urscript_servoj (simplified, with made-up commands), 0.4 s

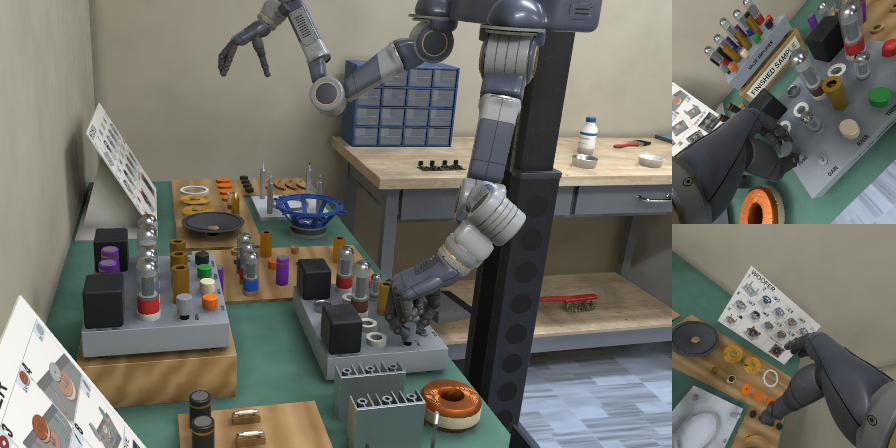R joints 11 63 24 89 -4 -115 -32, 541 -374 375, 0 0 -100, 100 0 0, 96, tips 15 -12 123, 21 106 124, 4 106 125, -13 107 122, -28 104 102. L joints 56 29 12 70 31 -92 -79, 379 545 73, 0 1 -100, -96 26 0, 12, tips 23 -31 124, 23 -62 126, 5 -54 124, -10 -43 56, -22 -41 51. Torso joints 694. Base. Camera 774 1480 595, -25 -91 -33, -97 25 6
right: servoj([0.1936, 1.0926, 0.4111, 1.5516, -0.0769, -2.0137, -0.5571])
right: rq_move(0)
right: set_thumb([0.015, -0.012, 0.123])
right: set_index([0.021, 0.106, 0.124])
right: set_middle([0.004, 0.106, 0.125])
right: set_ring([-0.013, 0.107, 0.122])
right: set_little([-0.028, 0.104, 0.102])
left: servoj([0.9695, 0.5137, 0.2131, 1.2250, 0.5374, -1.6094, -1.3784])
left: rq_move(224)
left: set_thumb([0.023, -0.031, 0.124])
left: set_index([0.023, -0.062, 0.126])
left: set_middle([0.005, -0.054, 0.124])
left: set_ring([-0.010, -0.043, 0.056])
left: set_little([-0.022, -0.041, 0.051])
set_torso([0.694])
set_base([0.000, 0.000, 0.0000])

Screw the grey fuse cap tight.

left: servoj([0.9666, 0.5221, 0.2089, 1.2453, 0.5374, -1.6480, -1.3621])
left: rq_move(198)
left: set_thumb([0.022, -0.026, 0.124])
left: set_index([0.022, -0.068, 0.126])
left: set_middle([0.005, -0.060, 0.124])
left: set_ring([-0.010, -0.042, 0.056])
left: set_little([-0.021, -0.041, 0.051])
set_base([0.000, 0.000, -0.0004])
